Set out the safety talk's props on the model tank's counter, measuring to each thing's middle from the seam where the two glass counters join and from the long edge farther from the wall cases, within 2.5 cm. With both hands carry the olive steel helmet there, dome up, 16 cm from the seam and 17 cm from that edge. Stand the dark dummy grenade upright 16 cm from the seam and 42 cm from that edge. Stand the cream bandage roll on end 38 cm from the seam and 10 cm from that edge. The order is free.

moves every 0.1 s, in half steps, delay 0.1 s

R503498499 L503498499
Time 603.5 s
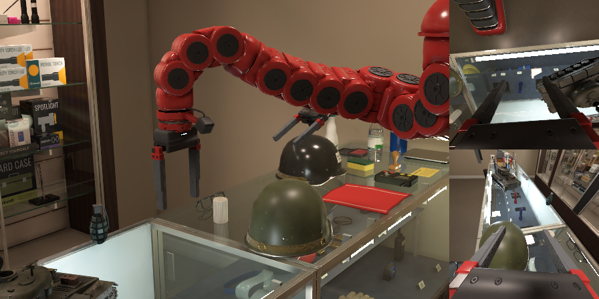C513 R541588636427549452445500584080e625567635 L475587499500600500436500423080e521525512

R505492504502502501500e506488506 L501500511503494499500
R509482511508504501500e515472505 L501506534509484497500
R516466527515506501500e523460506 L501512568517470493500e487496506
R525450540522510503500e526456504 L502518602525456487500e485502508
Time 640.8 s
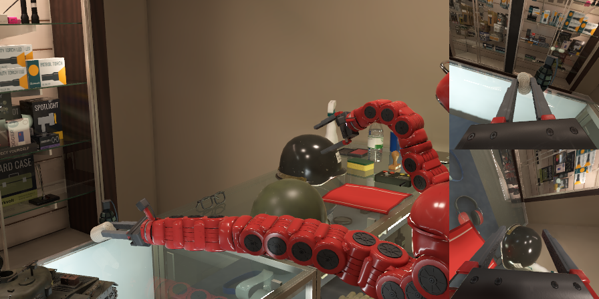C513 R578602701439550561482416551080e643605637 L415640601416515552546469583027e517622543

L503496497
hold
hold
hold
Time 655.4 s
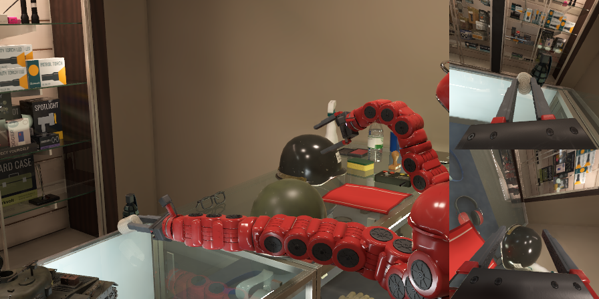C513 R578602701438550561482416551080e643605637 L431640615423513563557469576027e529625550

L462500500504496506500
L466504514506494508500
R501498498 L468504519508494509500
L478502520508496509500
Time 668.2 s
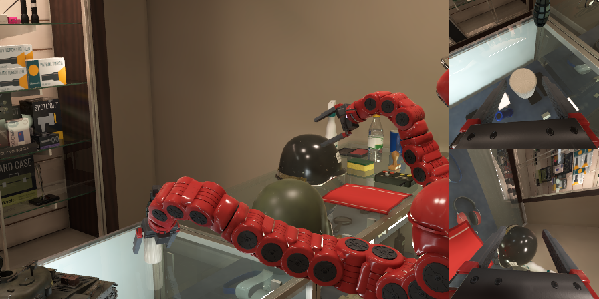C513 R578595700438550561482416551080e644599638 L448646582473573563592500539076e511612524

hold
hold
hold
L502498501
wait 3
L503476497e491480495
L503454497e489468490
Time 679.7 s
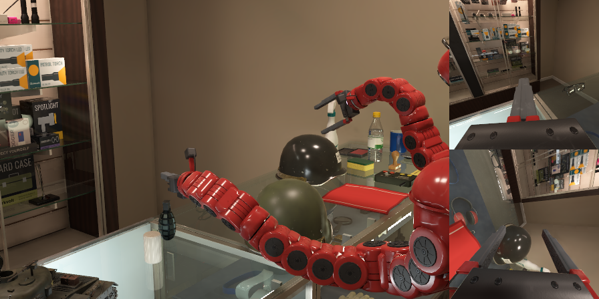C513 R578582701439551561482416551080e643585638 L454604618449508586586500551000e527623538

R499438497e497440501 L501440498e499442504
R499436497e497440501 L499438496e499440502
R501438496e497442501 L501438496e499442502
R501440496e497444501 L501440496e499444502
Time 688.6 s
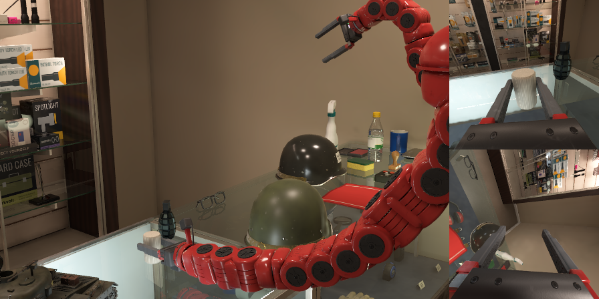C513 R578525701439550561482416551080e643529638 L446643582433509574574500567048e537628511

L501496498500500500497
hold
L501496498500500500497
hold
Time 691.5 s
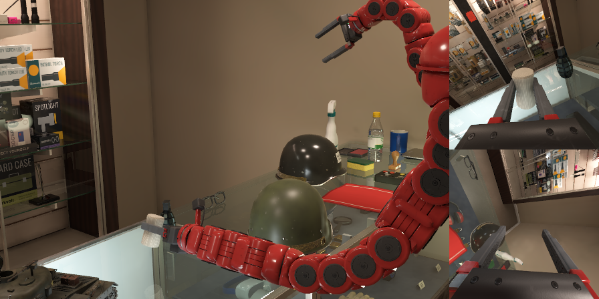C513 R578525700438550561482416551080e643528638 L449626573432508572569537562033e540627500

L527494427442502567500
L529492425442502567500
L530496422442502565500
L529496419440502564500
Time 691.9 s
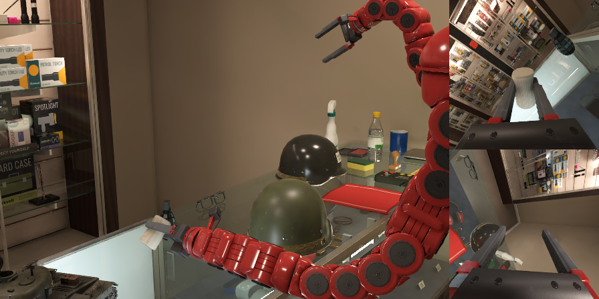C513 R578525701439551561482416551080e643528638 L453625563430506571550575543033e544628490

L530492417440500564500
L530496415440500564500
L530498415440500564500
L530494417440500566500
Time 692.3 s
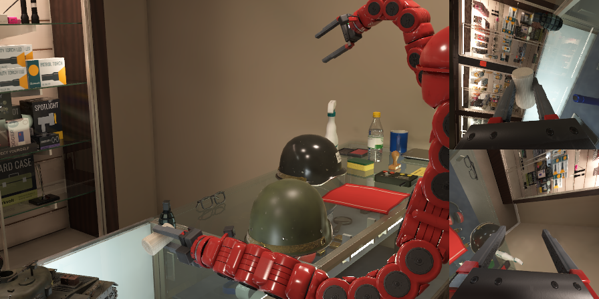C513 R578525701439551561482416551080e643528638 L457625551428505569522596516033e551631481

L528494417439498564500
L529496415439498564500
L530496417437498563500
L529494421437498563500
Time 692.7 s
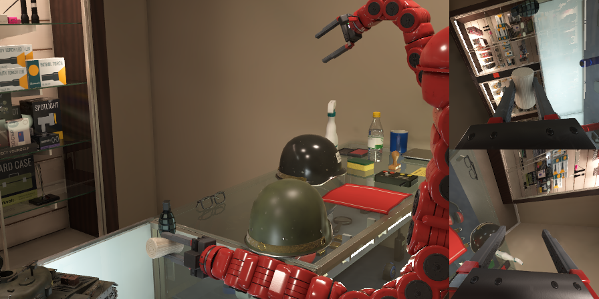C513 R578525701439551561482416551080e643528638 L462625538426503567489598484033e557633473

L527496425437498563500
L525498426437498561500
L524498428437498561500
L525496432435498561500
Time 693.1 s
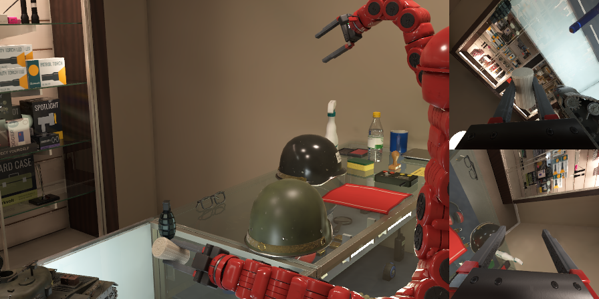C513 R578525700439550561482416551080e643528638 L466625527425501566461580454033e564635468

L522496440435498563500
L521496444435496563500
L517502451433496560500e525508489
L517516457437496557500e523512495
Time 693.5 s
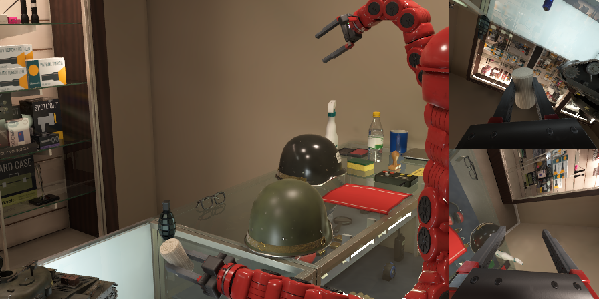C513 R578525700439550561482416551080e643528638 L469625517424499565442544432033e569637466

L511544466447498545500
L508572475461498533500
L504584487
L504584495488500511500
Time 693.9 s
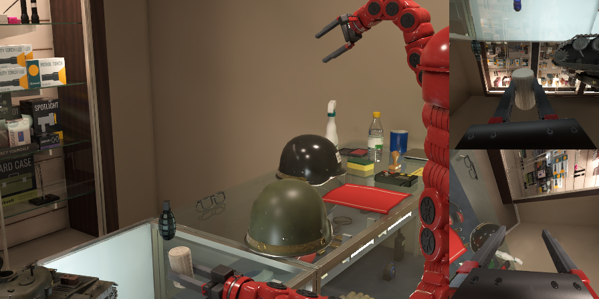C513 R578525700439550561482416551080e643528638 L471630512423499564436507423033e573640466

L503570499
L501554498
L503542499
L503530499500500500533
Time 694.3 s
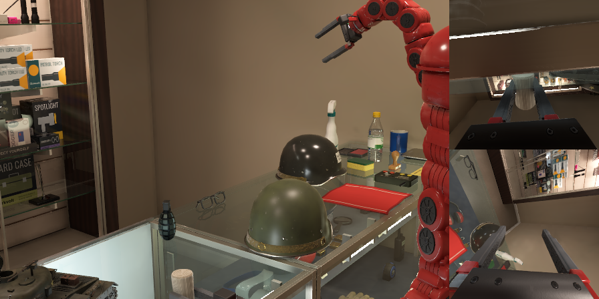C513 R578525701439550561482416551080e643528638 L471642511423498564436500423033e574644471

L503518499
hold
hold
hold
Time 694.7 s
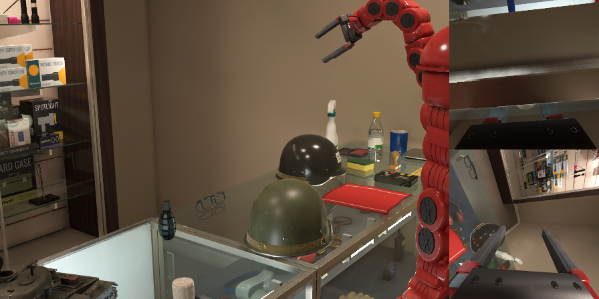C513 R578525700439550561482416551080e643528638 L471645511423498564436500423049e574645472

hold
hold
hold
L506480494500500500513
L513458487500500500514
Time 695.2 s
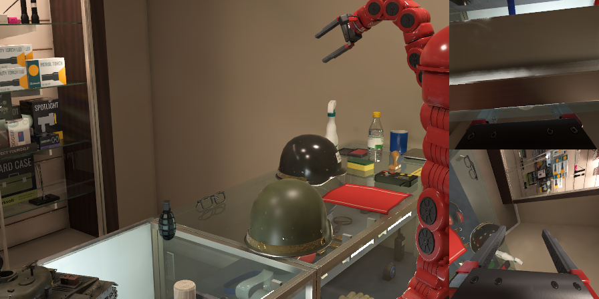C513 R578525701439550561482416551080e643528638 L471646511423498564436500423066e574645472

L519424481
L523398480503500497500
L524388485515502486500e511458442
L523392495532502473500e505452441
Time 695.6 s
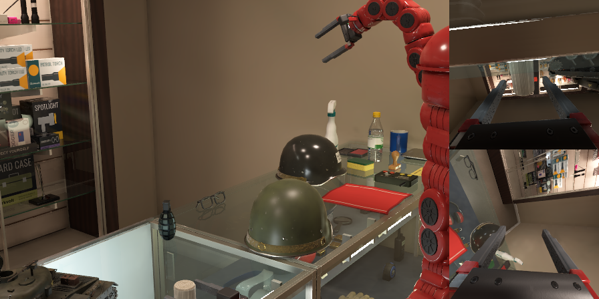C513 R578525701439550561482416551080e643528638 L474635509423499563437501423080e576641466

L518408510548502457500
L515424526560502446500
L511442542565502437500
L509452554567502432500
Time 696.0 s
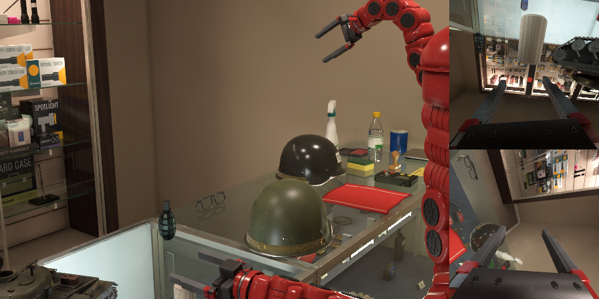C513 R578525700439550561482416551080e643528638 L476623509423501564439526425080e576635459

L506464565566502429500e465426461
L504470575565502427500e455416466
L505474586562500428500e447426489
L505482592558500429500e447448514
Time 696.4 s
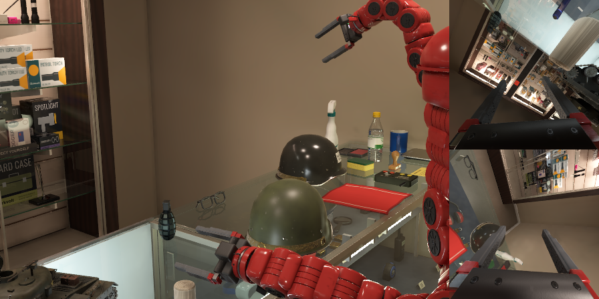C513 R578525700439550561482416551080e643528638 L477617520425508566459572445080e570622452

L503488598556498426500e447482545
L499496603555496424500
L497500609554492421500
L493504614553488418500
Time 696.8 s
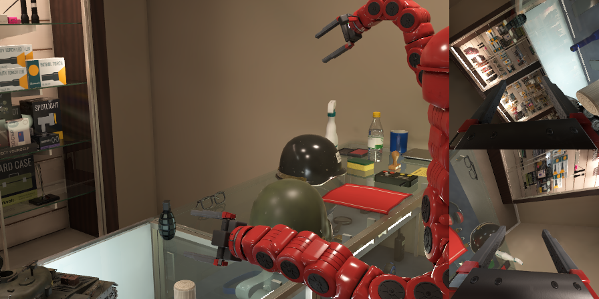C513 R578525700439550561482416551080e643528638 L477616535429516569491595469080e562621461

L492508618549486417500
L492514620549484415500
L491520621547482417500e455506658
L490522625547480417500e461494656
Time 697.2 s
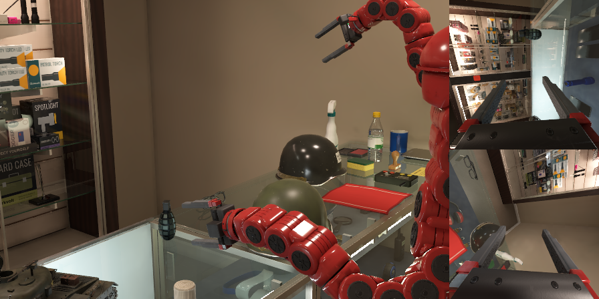C513 R578525701439550561482416551080e643528638 L475617551433525570528596492080e557625478

L489526627545478416500
L488530625543476415500
L487532622543472417500
L485534620542470419500
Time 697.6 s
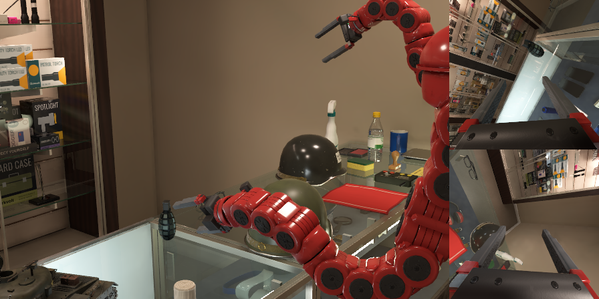C513 R578525701439550561482416551080e643529638 L473621572440537570568570522080e550623506

L483534614543466422500
L478538609542464424500
L474538603539464427500
L469538597537464434500
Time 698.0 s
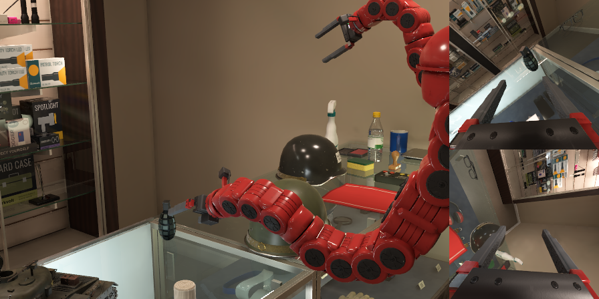C513 R578525701439550561482416551080e643529638 L470627589445545570583530546080e547617524

L469536580527472452500
L473534563516482470500
L479522537
hold
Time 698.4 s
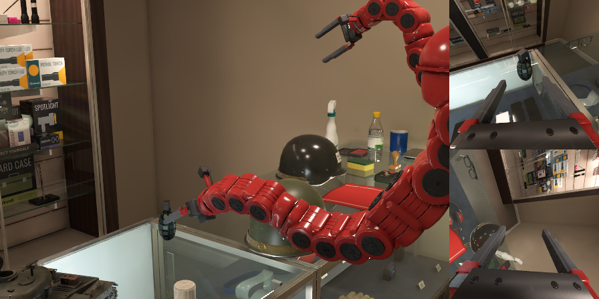C513 R578525701439550561482416551080e643529638 L466632602448550569581502559080e543613531

hold
L495498496
hold
hold
